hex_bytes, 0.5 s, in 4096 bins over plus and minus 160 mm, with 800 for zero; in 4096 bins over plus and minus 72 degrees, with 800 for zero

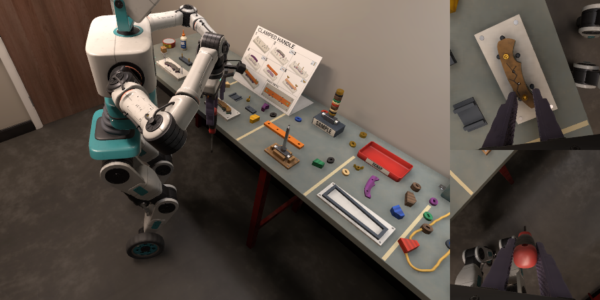R -15 639 813, 0 100 0, -22 0 -98, 33. L 6 841 1229, 0 100 0, -91 0 -42, 26. Base. Camera 889, 3 70 72, 100 -5 0

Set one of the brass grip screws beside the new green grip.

800800800800800800FFF8017FD805800800800E44800800800
